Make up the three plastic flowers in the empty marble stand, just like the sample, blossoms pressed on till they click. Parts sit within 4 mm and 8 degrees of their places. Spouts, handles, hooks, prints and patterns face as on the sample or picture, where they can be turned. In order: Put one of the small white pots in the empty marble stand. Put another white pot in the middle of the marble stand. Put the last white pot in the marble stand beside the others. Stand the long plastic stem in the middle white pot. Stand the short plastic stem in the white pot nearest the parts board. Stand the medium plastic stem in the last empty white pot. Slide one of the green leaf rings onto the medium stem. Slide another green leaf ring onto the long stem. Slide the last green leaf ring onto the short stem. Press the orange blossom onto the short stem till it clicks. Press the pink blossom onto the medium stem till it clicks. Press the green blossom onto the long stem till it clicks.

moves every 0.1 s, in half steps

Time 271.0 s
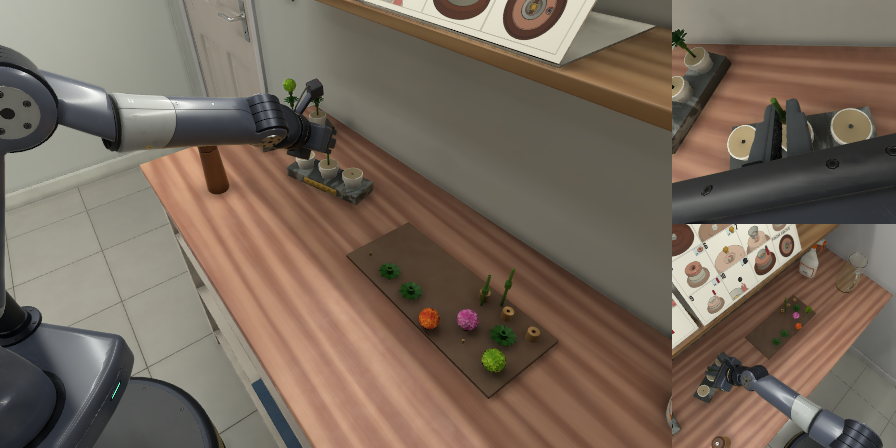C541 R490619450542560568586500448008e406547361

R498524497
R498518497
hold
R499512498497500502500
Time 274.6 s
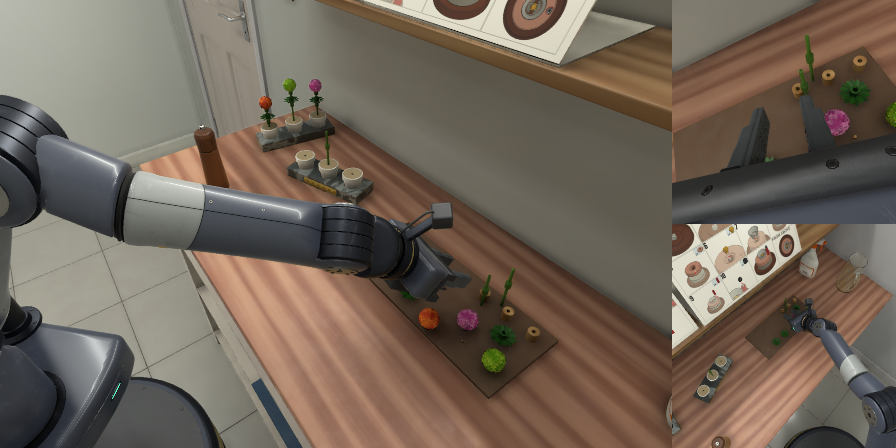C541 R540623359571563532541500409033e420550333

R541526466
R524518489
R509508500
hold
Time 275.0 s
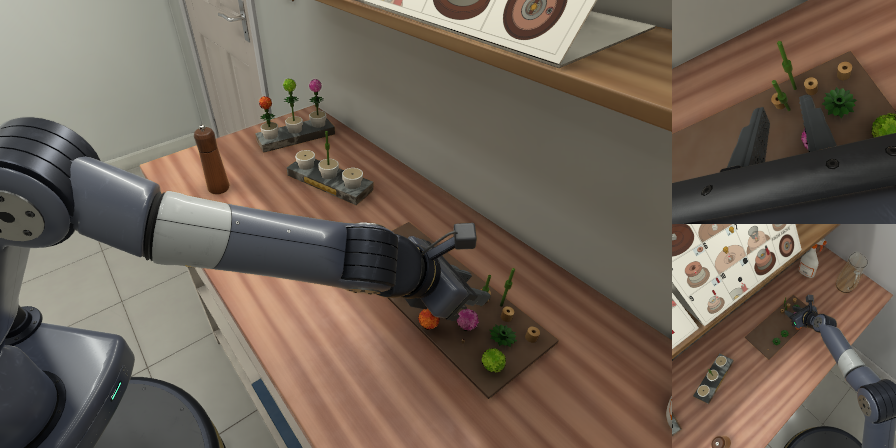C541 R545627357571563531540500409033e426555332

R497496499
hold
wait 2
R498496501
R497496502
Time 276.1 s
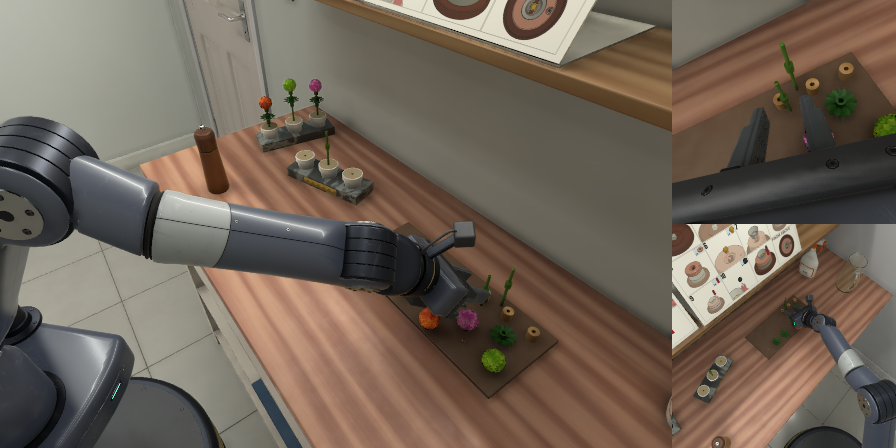C541 R546627357571563532540500408032e427555332

R526524511
R530524513
R522520511
R513510507
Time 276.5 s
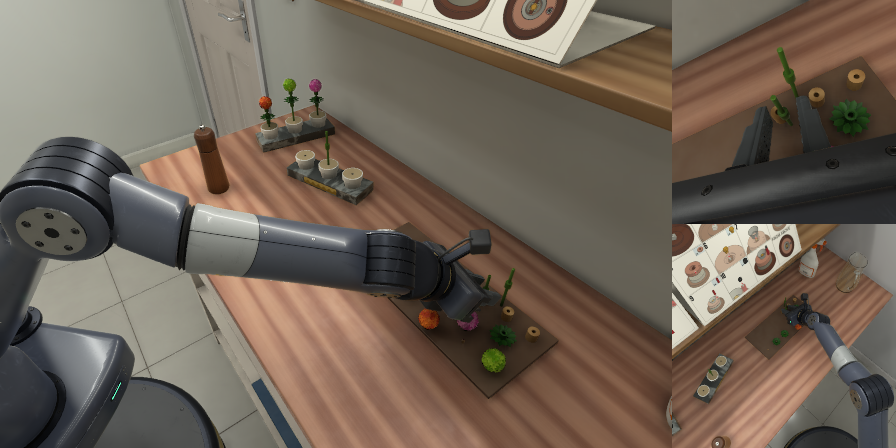C541 R552632360571563532540500409027e432561333

hold
hold
R497498499
R499498498499500498482
hold
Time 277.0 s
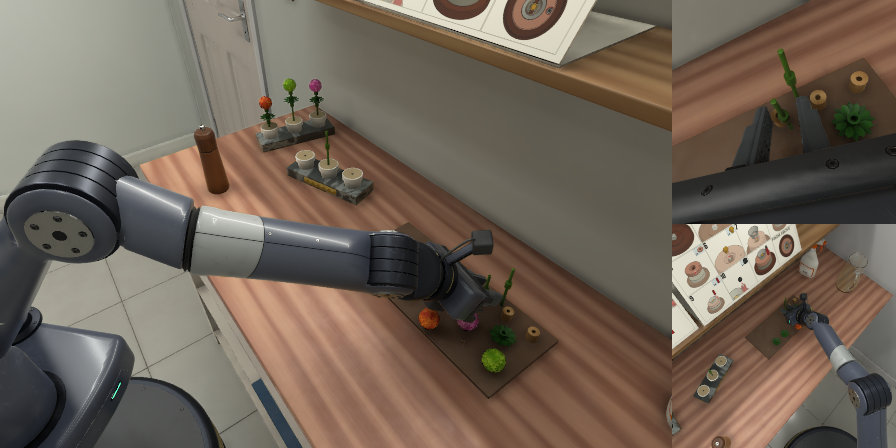C541 R553633360572562532540500409026e433562333

hold
R497498499
hold
R497498499500500500497
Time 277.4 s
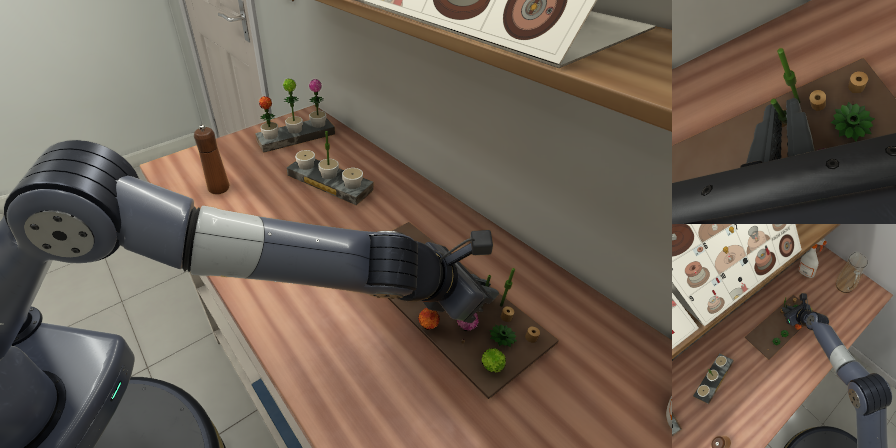C541 R553633360572562531540500409009e433562333

hold
hold
R497494499
R497486499
R499474498
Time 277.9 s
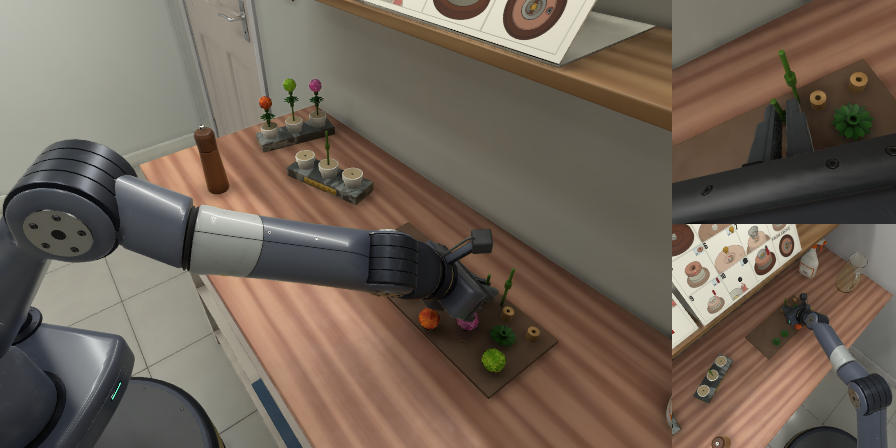C541 R552632360572562531540500409008e432562333

R499462498
R490458510500498500500
R479458532500494500500
R463468557500488500500
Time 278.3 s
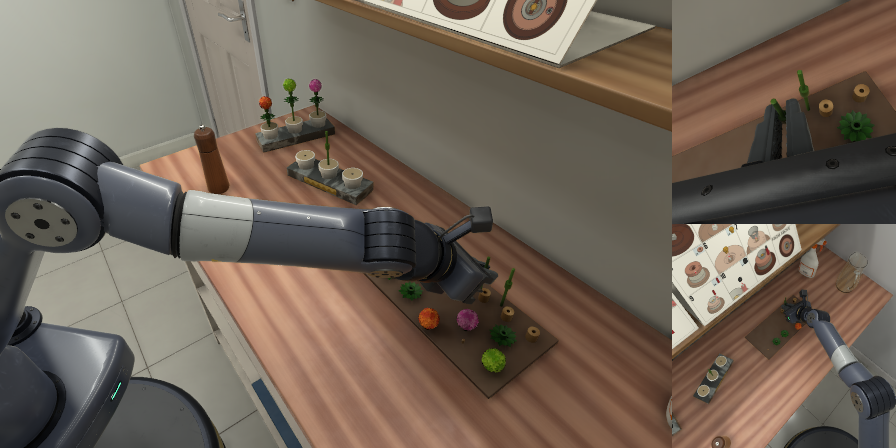C541 R551624363571562533542500409008e429558334

R450476578500484500500
R440484593500482500500
R439488596500480500500
R439490596500480500500
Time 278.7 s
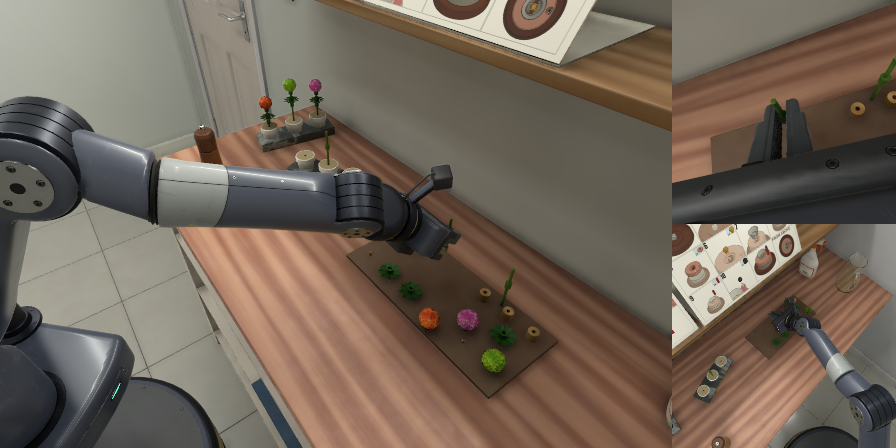C541 R539620382566562541554499416008e423553340

R438490598501478502500
R436490599503478501500
R439492596502478499500
R438490594500478500500
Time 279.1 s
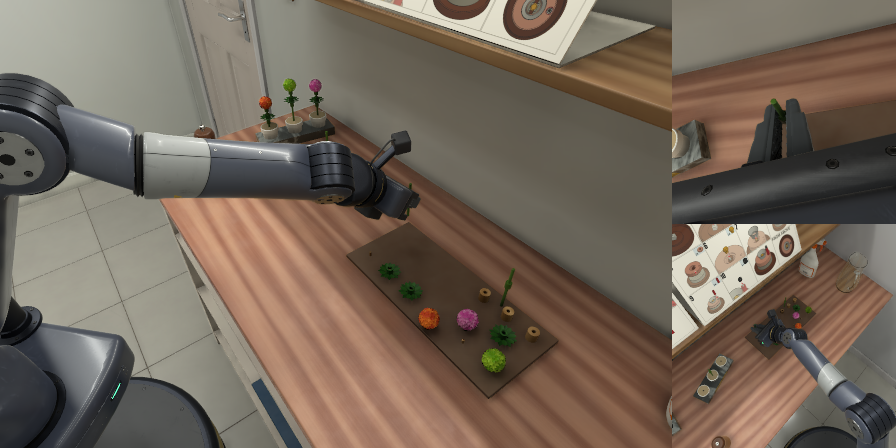C541 R525619404559562552566500425008e417549346

R438492594500478500500
R438492594500480500500
R438492594500480500500
R441492592500484500500
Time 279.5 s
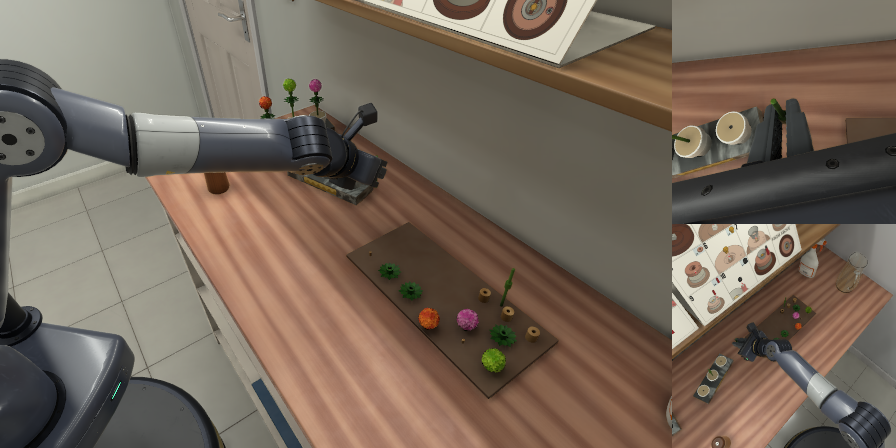C541 R512618424550563560577500436008e413548353

R445498586500488500500
R457504567502492499500
R472508541
R486508519
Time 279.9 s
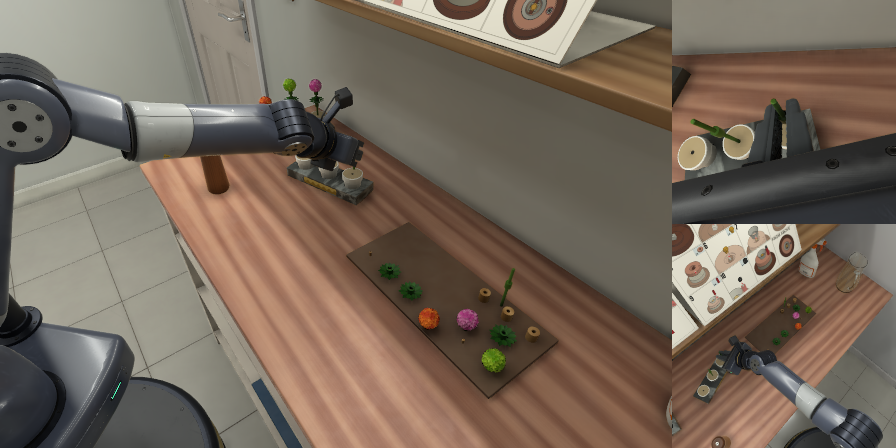C541 R503618438546562563581499441008e410549358

R494502506
hold
hold
R500506500498500501500
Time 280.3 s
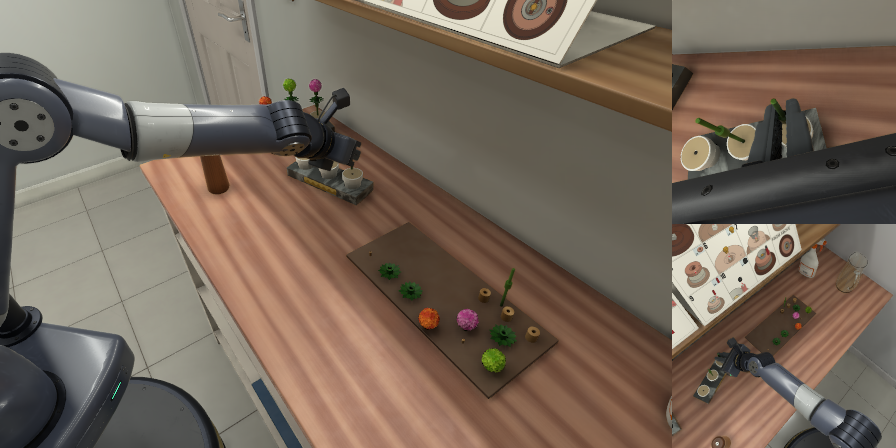C541 R502619440546562563581499441008e410549359

R500514500
R500516500
R499516498
R499516498
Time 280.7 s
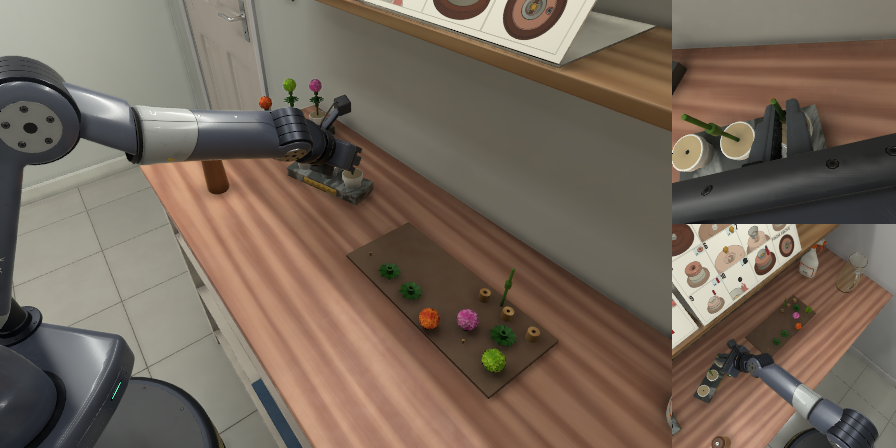C541 R503623440546563563581499441008e411550360

R499520498
R499526498
R499530498
R498530497497500504500
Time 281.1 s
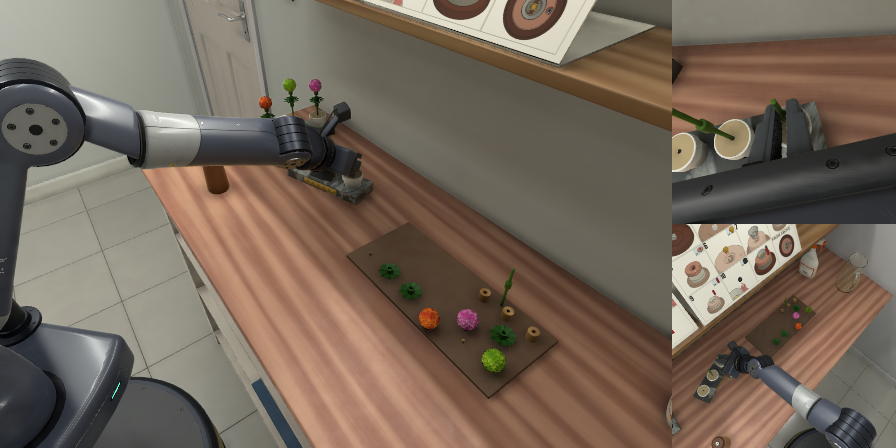C541 R503626440547562563581499441008e412551360

R498528497
hold
hold
hold
R497504499
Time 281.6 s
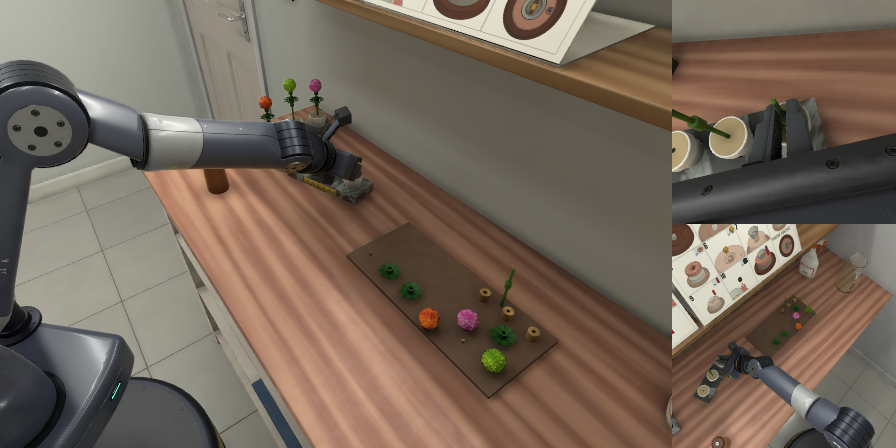C541 R503628440546563563581500441008e413552361

R499498498498500501520
hold
R499496498
hold
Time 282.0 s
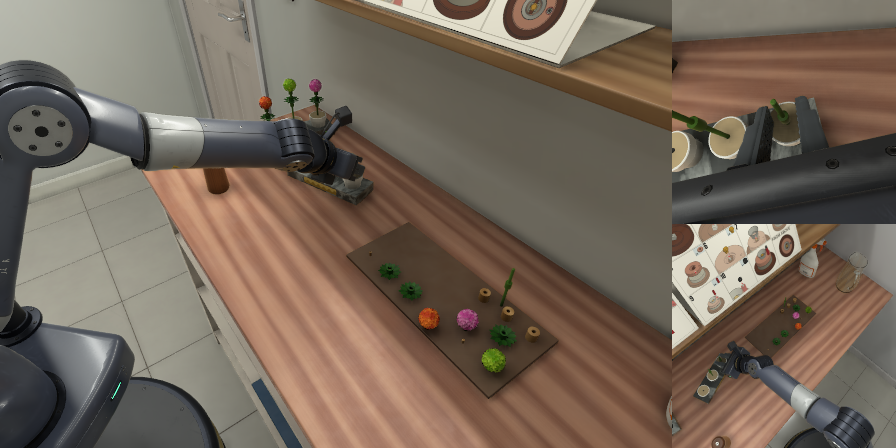C541 R503628440546563562581500441028e413552361

R497494499
R497484499
R497466499
R498442497
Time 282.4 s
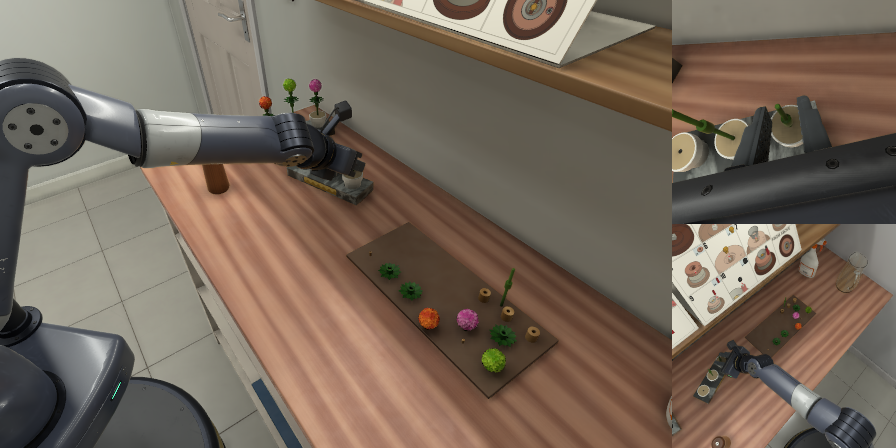C541 R503624440546563562581500441028e412551360

R502426495
R510432476502502499500
R522448453502504499505
R536470425500506500500
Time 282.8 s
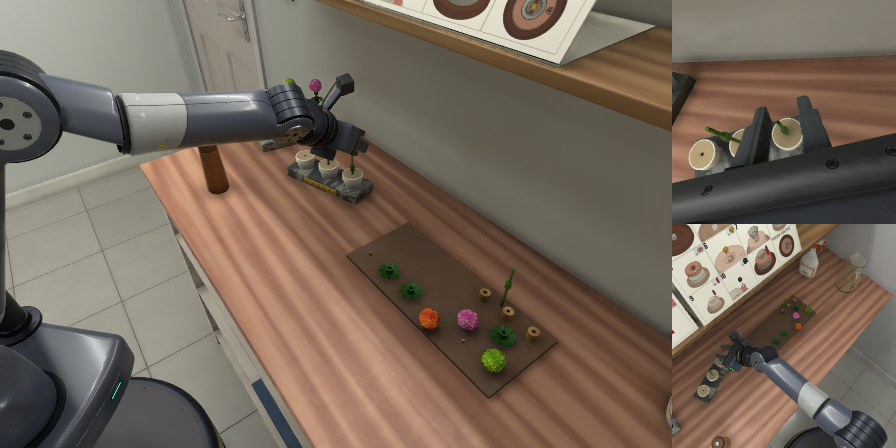C541 R505611435547563562580500440029e409547356

R544490410500508500500
R549502402502508499500
R550508401502508499500
R549510402500510500500
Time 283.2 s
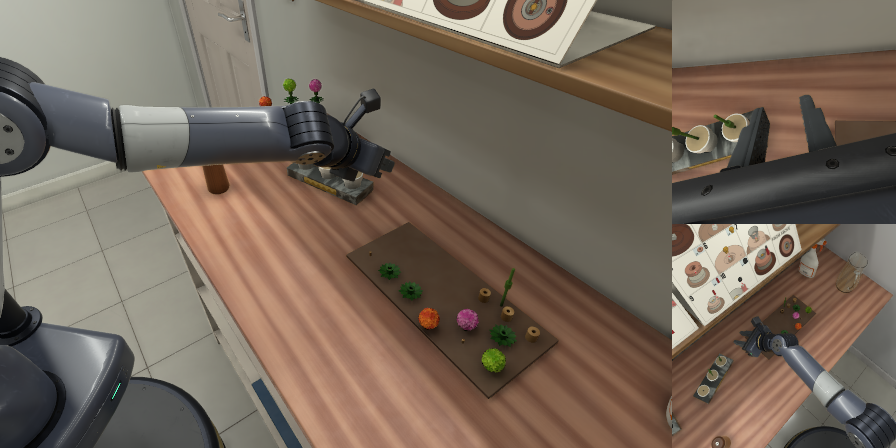C541 R516611415551562560576500435033e412546348

R549510402499510498500
R549510402501510497500
R549510402502510499500
R548510400500510500500
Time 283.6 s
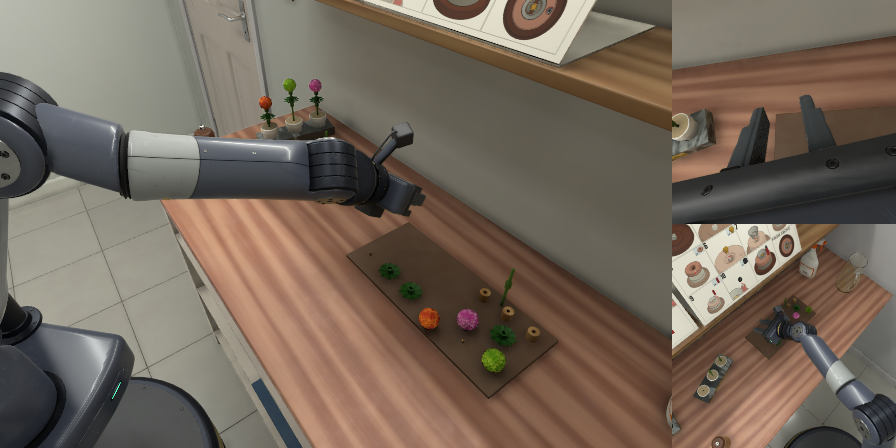C541 R527613394555562556571500430033e417548341

R547510403500510500500
R549510399500510500500
R549510399502510499500
R551510403501508497500
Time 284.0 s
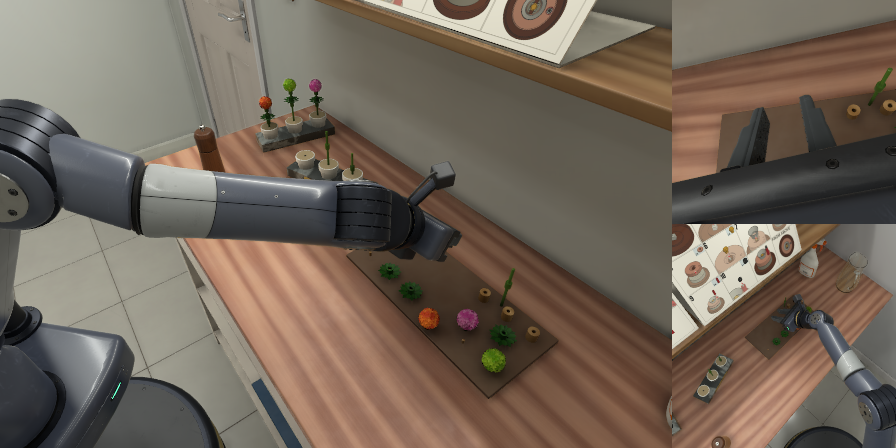C541 R538616373559562552566501425033e423552333

R553514406499508498500
R554520420500506500500
R554524436
R541522466
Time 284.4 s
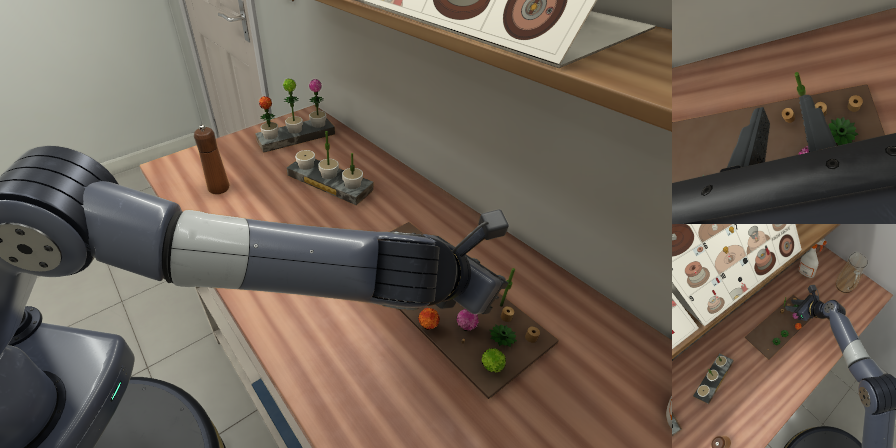C541 R549620357561561550563501422033e432561326

R526516490
R512506500
R503502501
hold
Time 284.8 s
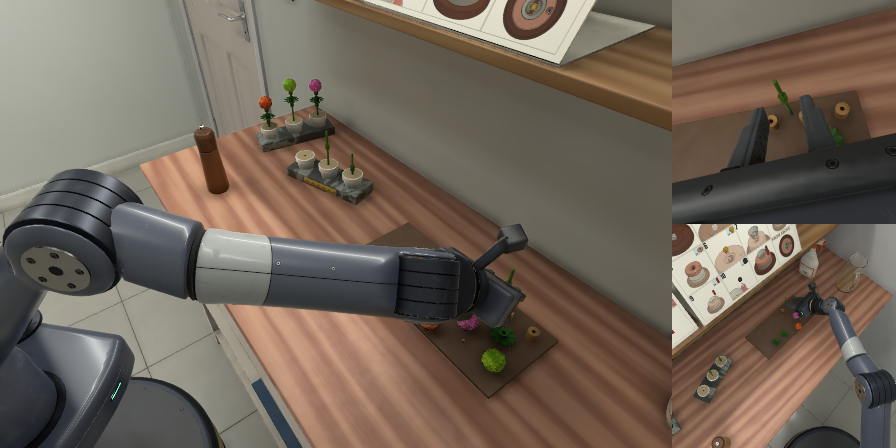C541 R554623355561561550563500422033e436565326

hold
R506504506500500500494
R514514513
R522524520
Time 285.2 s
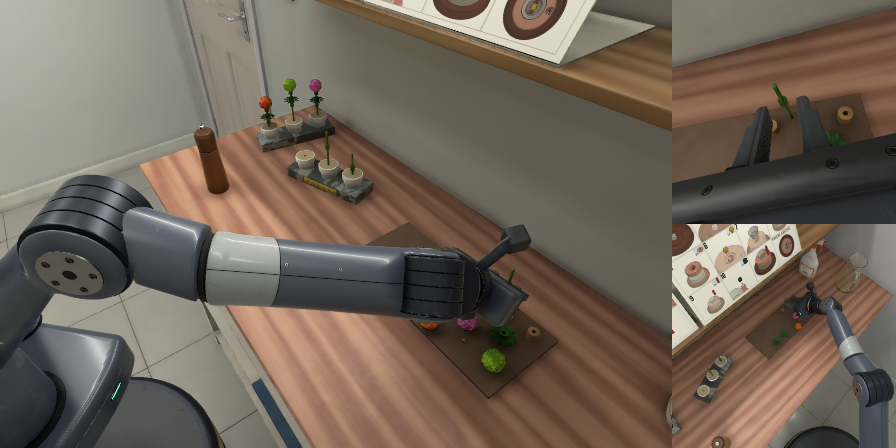C541 R556626357561562550563501422027e437567326

R524524523501502497500
R519518517
R511510508
R504504503500500500500
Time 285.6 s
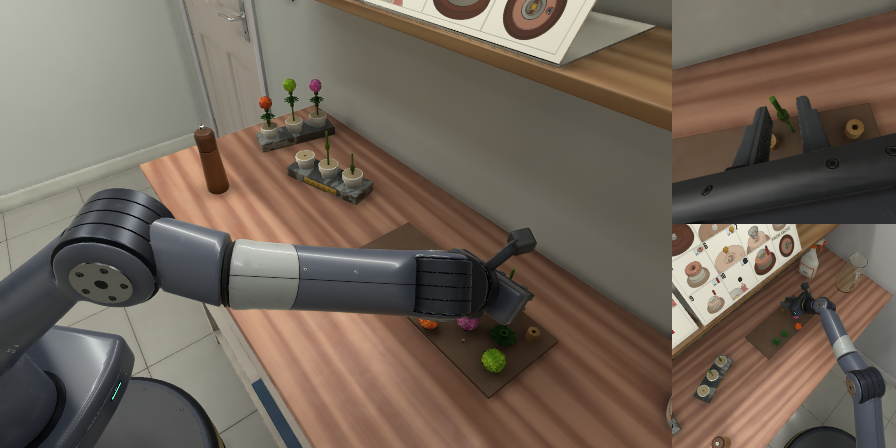C541 R560629360562561549562500422027e441573328

hold
hold
R499498498500500500482
hold
hold
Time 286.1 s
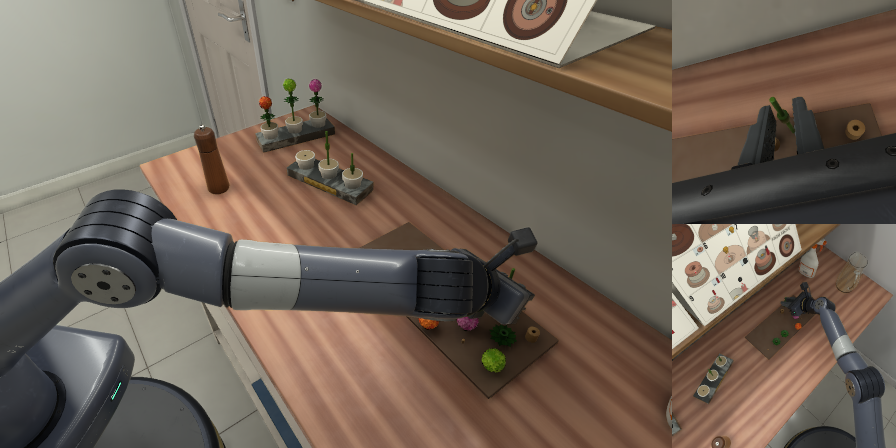C541 R560630360562561549562500422015e441573328

R497496499
hold
R498488501
R498480501
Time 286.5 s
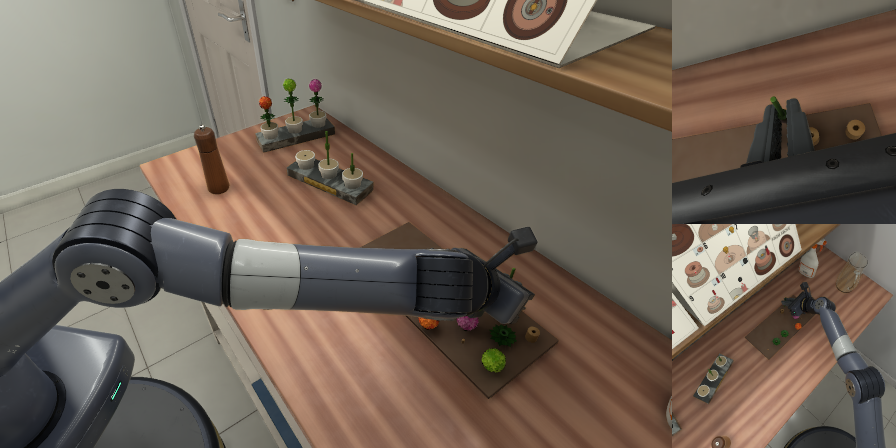C541 R560629360562561549562500422009e441573328

R497468499
R496460500
R483460514500498500500
R466466533500494500500
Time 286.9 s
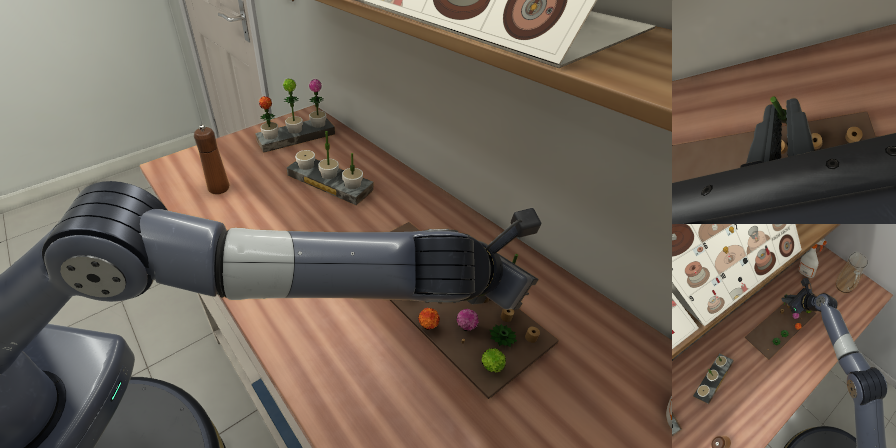C541 R559622361562561550563500422009e439570329

R446474555500492500500
R433482569500492500500
R425488576500490500500
R424492577500490500500
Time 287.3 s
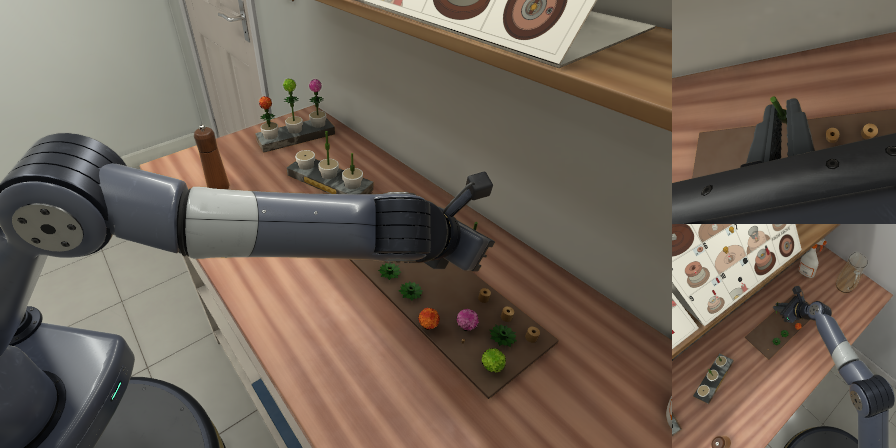C541 R546618376558561554568500426009e430559334

R425494576500490500500
R423494579500488500500
R425492576500488500500
R424492577500488500500
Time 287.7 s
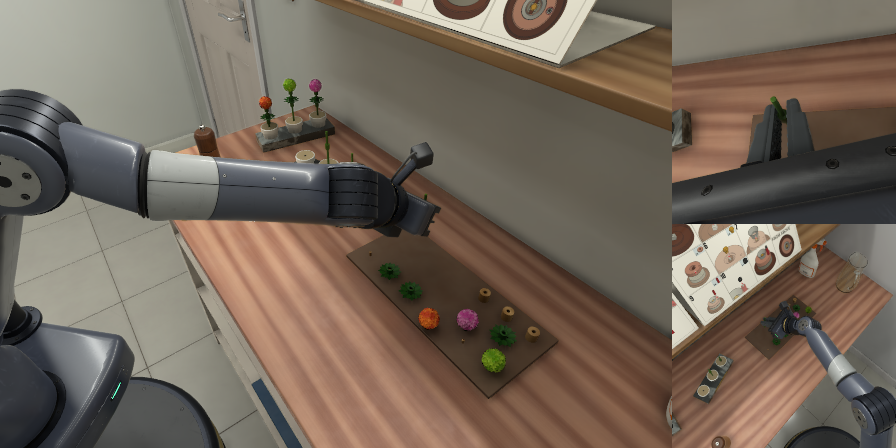C541 R530617392554561558573500432009e420550340

R422494578501486502500
R425494576500486500500
R425494576500488500500
R427492575500488500500
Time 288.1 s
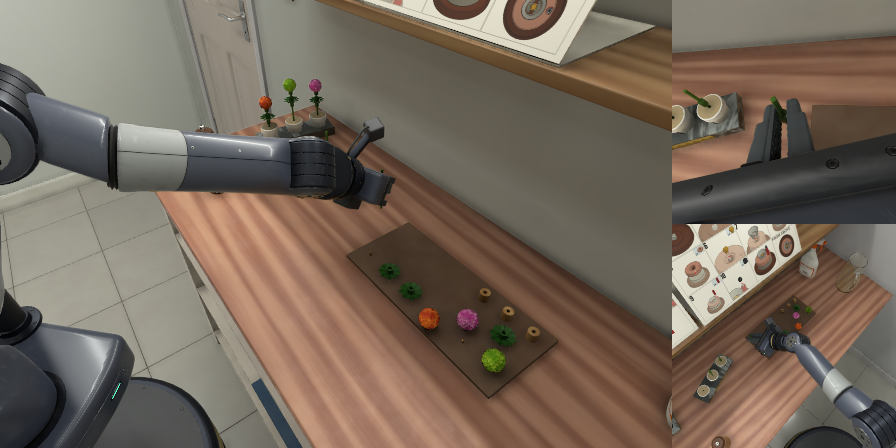C541 R513616409549561562579499439009e412545345

R425492576501488502500
R424494574501488502500
R424492577500488500500
R425494576500488500500
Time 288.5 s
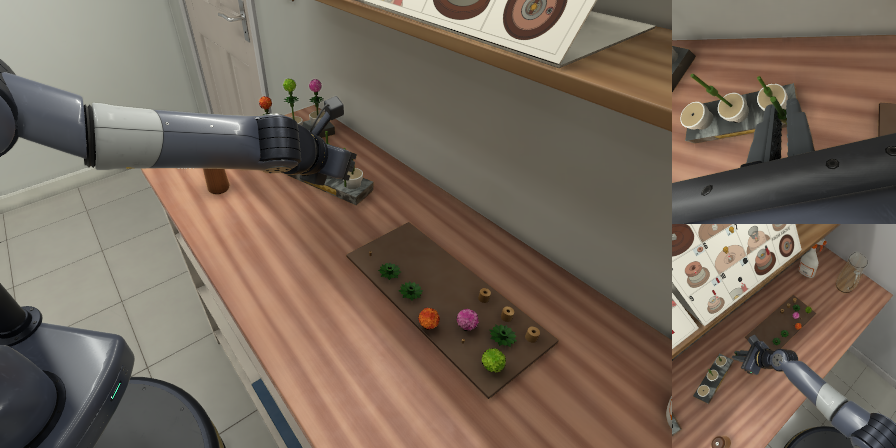C541 R497615426543561566584500446009e404542350

R425492576500488500500
R427494575500490500500
R430494580502490499500
R435498582500490500500
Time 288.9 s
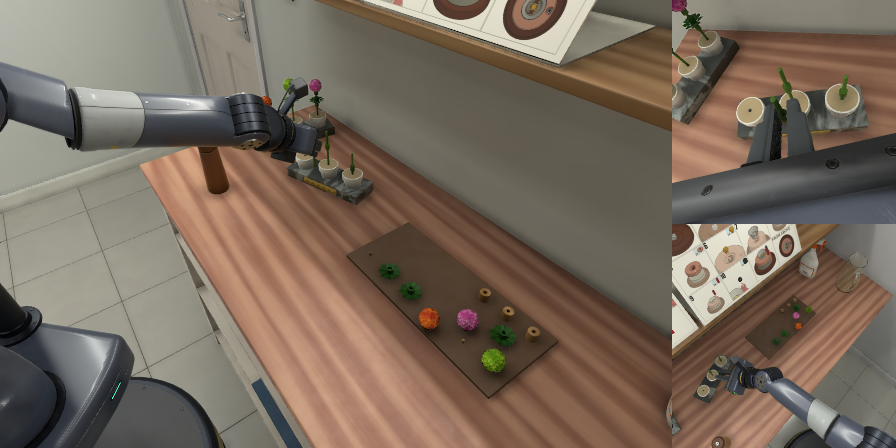C541 R481613443537561570588500453009e399541355

R456502577500494500500
R473506575
R495508553
R509506529
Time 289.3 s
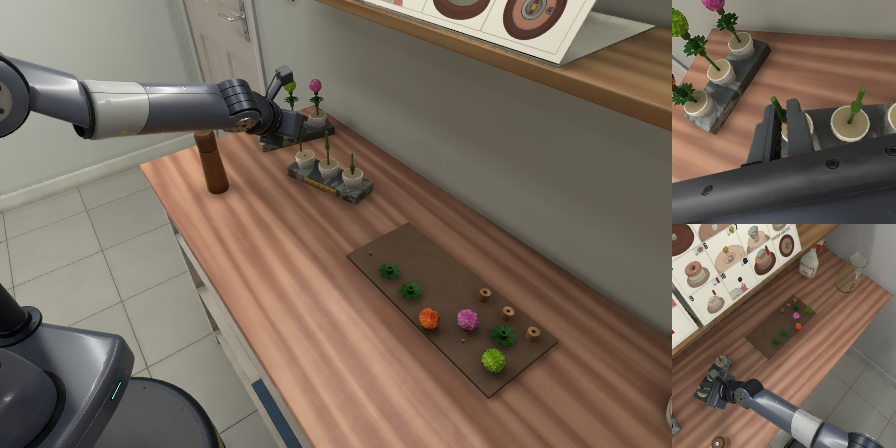C541 R475615458536561571590499455009e399544362

R509502509
R503500501
hold
hold
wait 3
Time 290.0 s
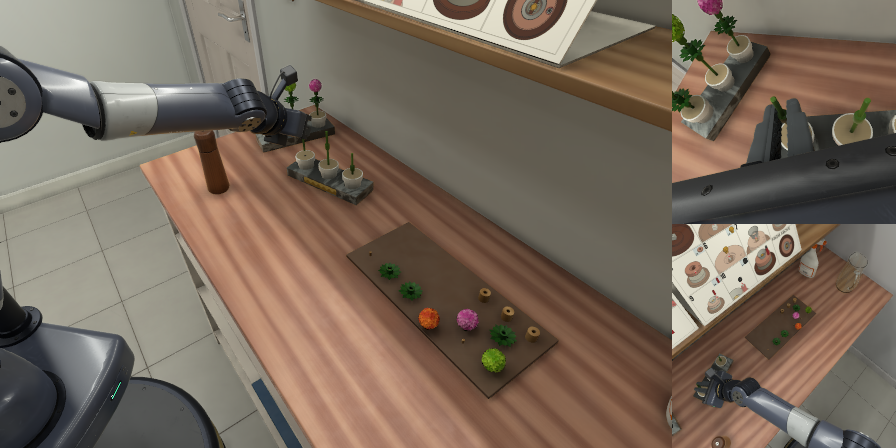C541 R476616460536561571590499455009e400545363

R501498497
hold
hold
hold
R497506499
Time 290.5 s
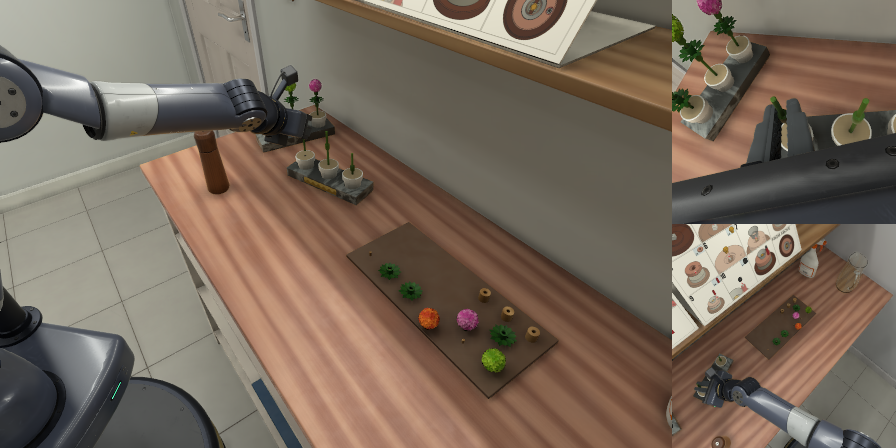C541 R476616460536561571590500455009e400545363

R497514499
R499518498499498498500
R499514498
R499516498500500500500
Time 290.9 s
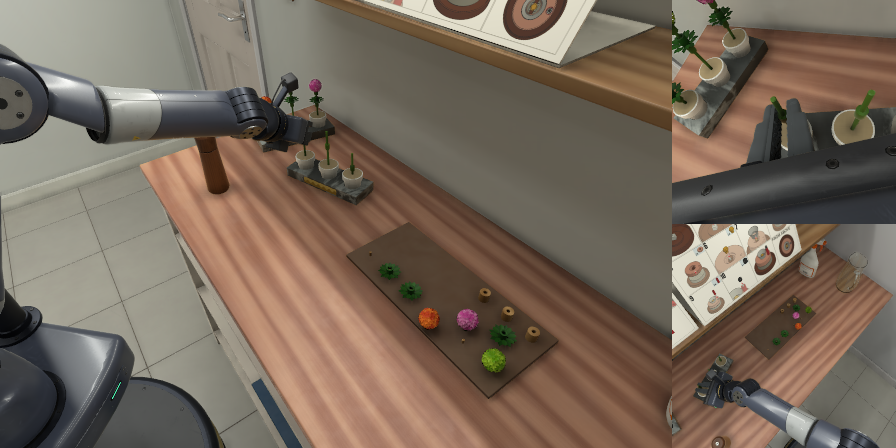C541 R476619460535561571590499456009e401546364

R499520498
R499526498
R499532498497500502497
R498532497
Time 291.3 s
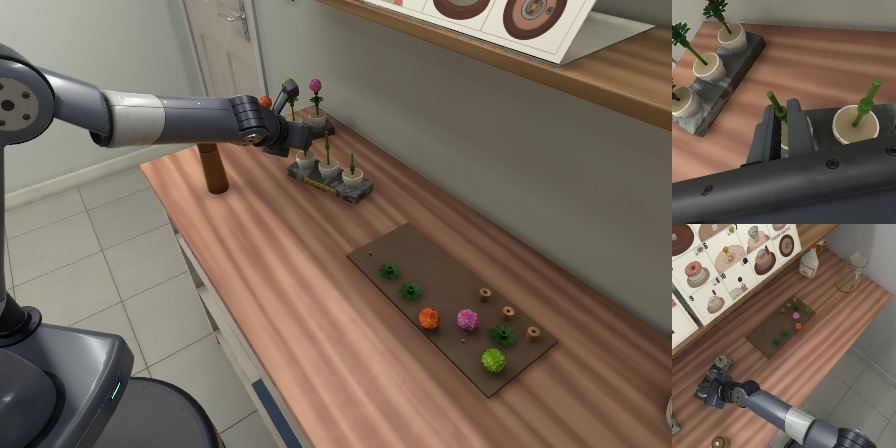C541 R476623460536561571590499456009e402547365

R498526497497500502504
hold
hold
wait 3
R498506497
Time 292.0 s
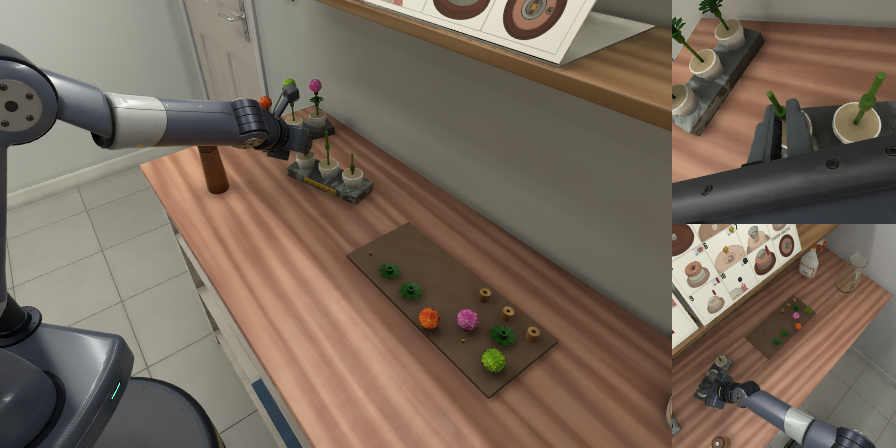C541 R476624460536561571590499456008e402547366

R498500497498500501519
R498498497500500500500
hold
R499498498
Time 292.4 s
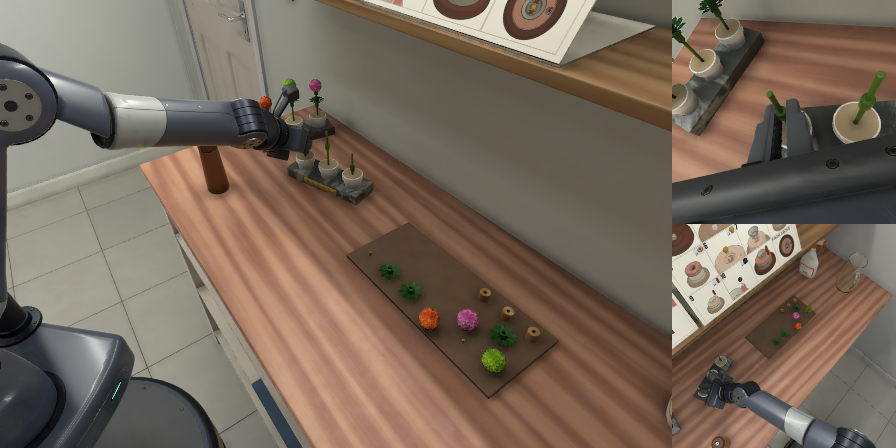C541 R476624460536561571590499456008e402547365

hold
hold
hold
hold
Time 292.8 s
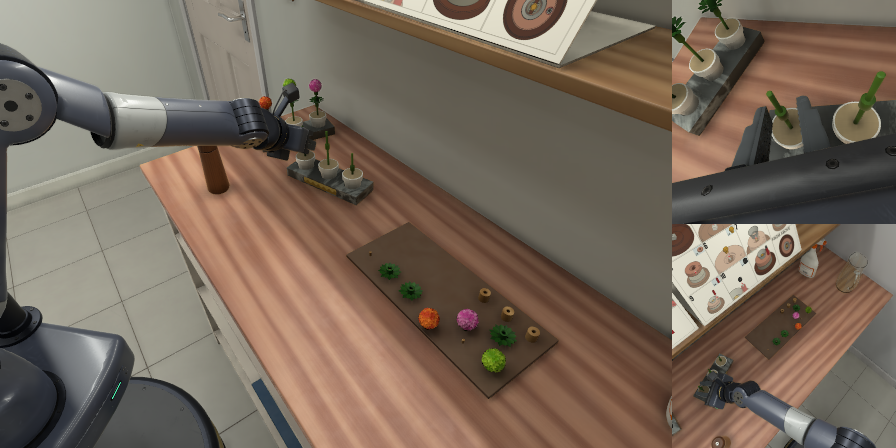C541 R476624460536561570590499456027e402547365

R499496498
R499484498
R499466498
R499442498
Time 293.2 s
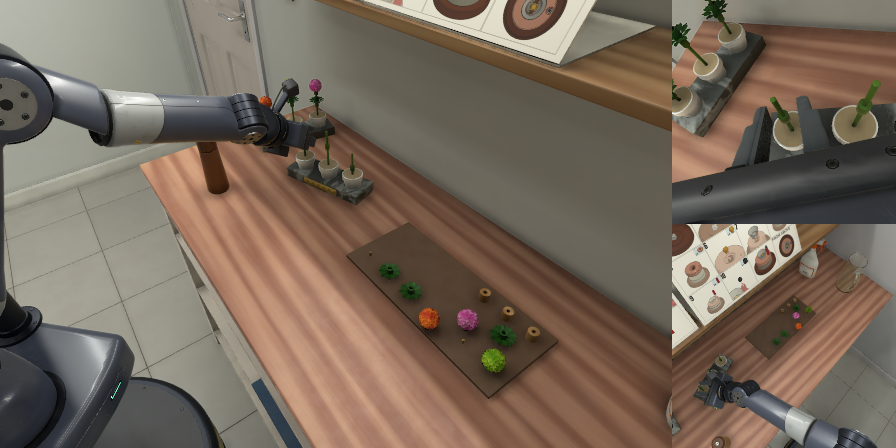C541 R476621460536561571590499456027e401546364

R500428496
R507434476500502500500
R515456453499504503503
R526478428499506503500
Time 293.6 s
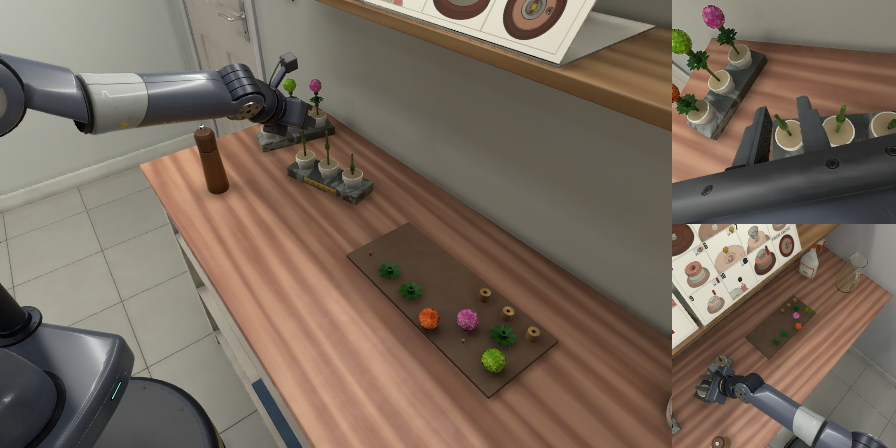C541 R478609456536561570589499455027e398542359

R533500411498508501500
R538512399498510501500
R538518399498510501500
R536520400498512501500
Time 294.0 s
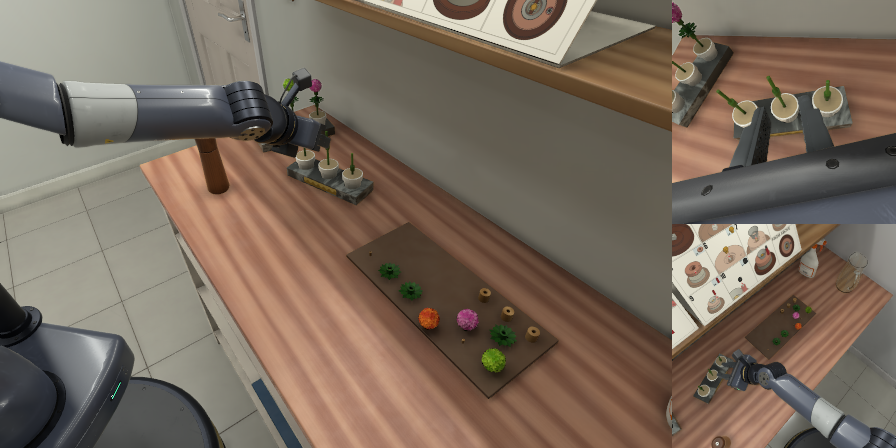C541 R486610435540563567586500449030e398539351

R536520400498512501500
R536522400498512501500
R538522399497512502500
R537520402497512502500
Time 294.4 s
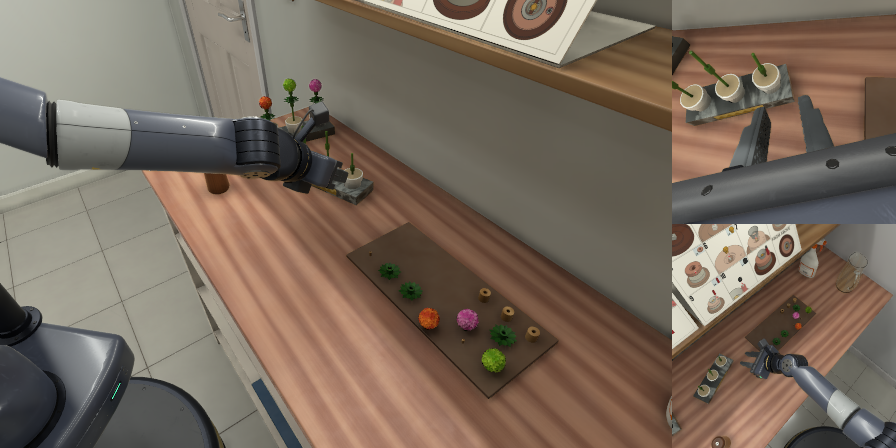C541 R494614416545564563581500442030e399538344

R537520402498512501500
R538522399499512503500
R536520400497512504500
R536520400497510502500
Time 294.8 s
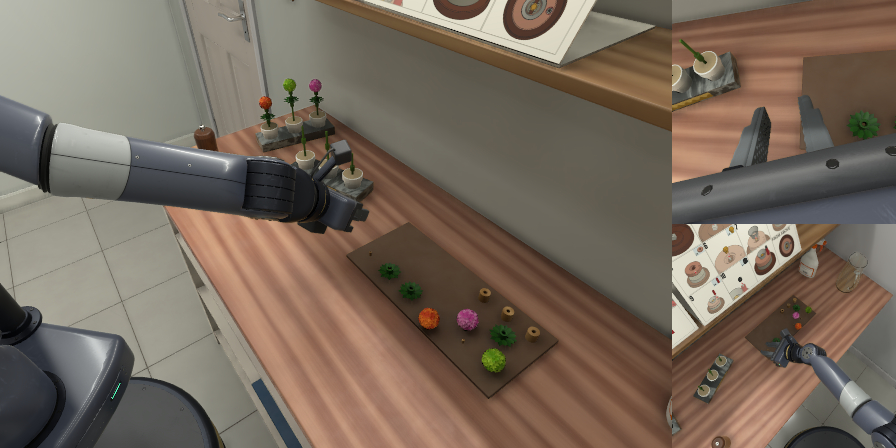C541 R503619392549566557575501434030e403539338

R537520402498510501500
R538522403498510501500
R540526407498510501500
R540532420
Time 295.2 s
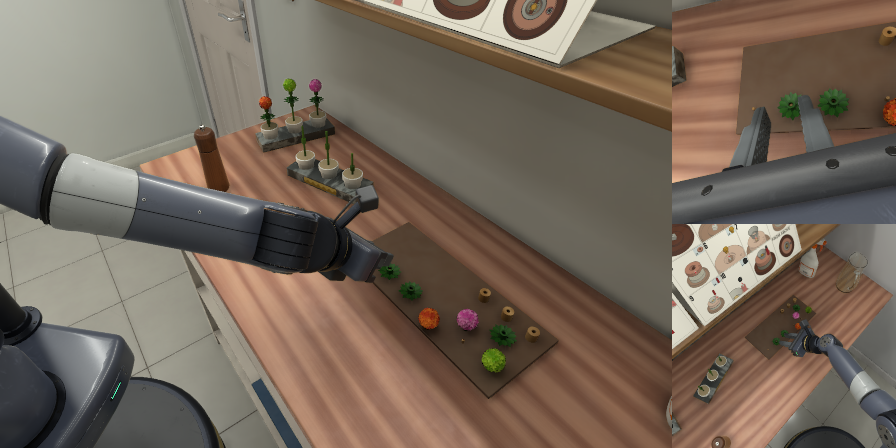C541 R512624371552567553571501429030e408541332

R543532437500504500500
R533528465
R522520490
R510510501
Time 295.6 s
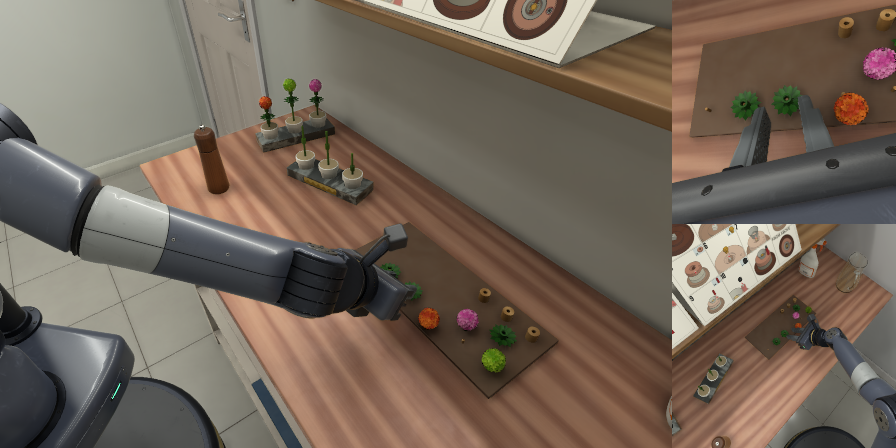C541 R519631362553567552569501428030e416546329

hold
hold
R497498499
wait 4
R497498499
hold
R498498501
hold
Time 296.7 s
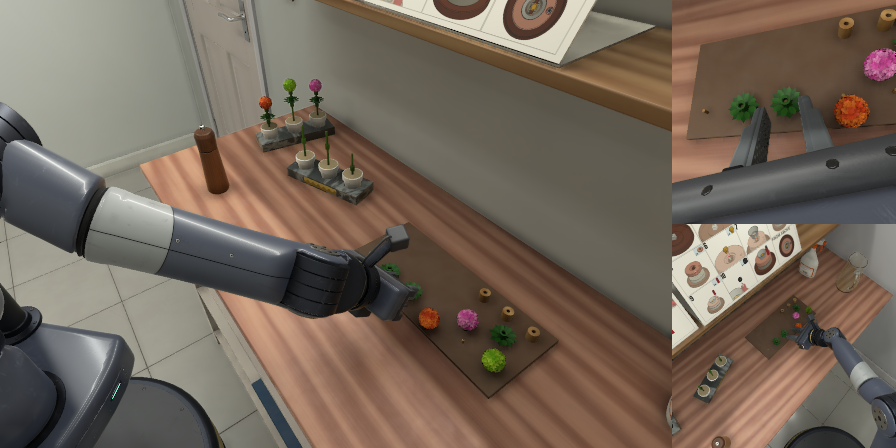C541 R520631363553567552569501428030e416546329

R501502502499500498494
R507510508
R515518515
R521524518
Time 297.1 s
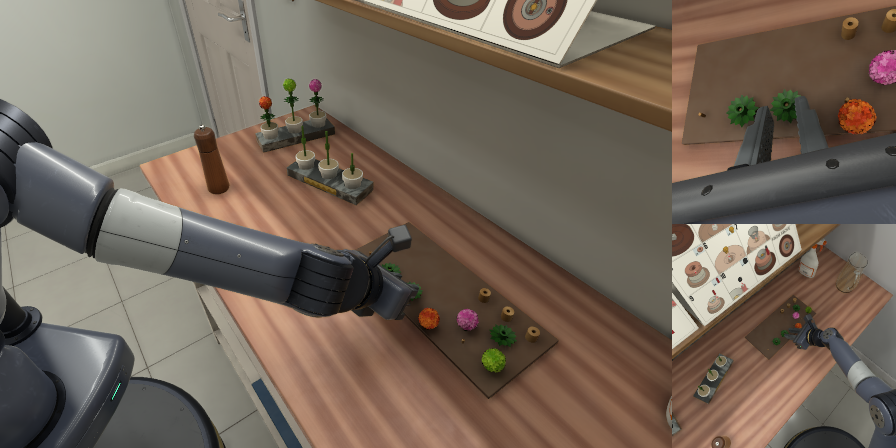C541 R521633364553567551569500428024e419548330

R519522517
R512514514
R506506506
hold
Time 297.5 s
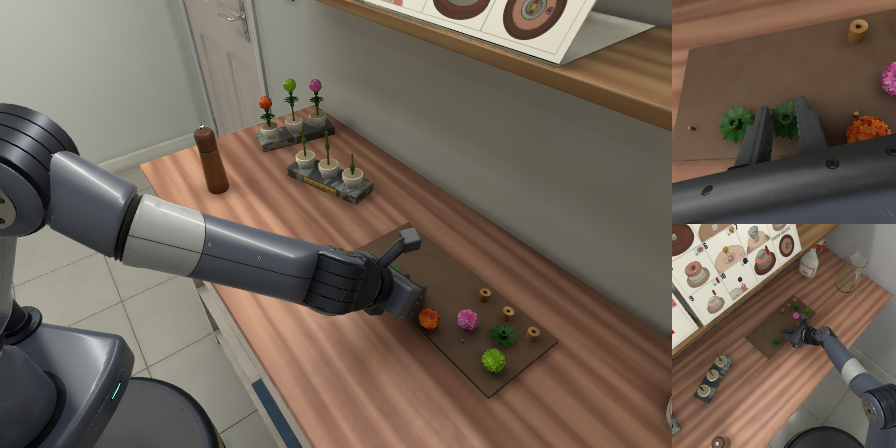C541 R525637368554567551569500428024e422551331

R497502499
hold
R497502499498500501486
hold
hold
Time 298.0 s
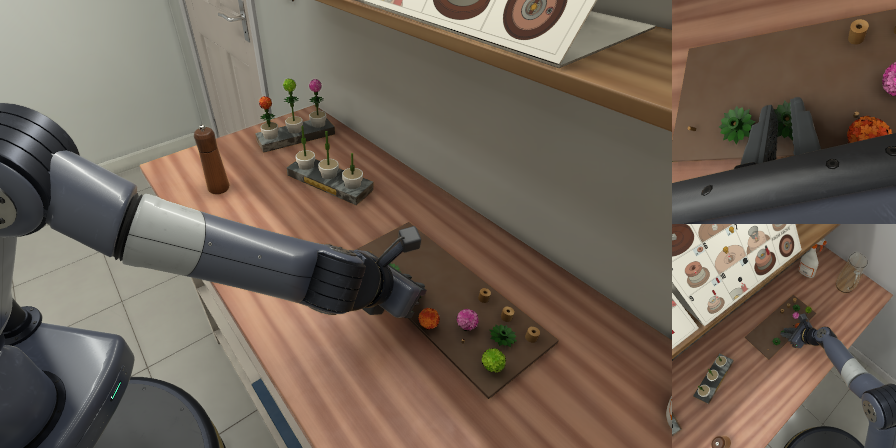C541 R525637368554567551569500428016e422551332

hold
R499492498
R499476498
R491460509
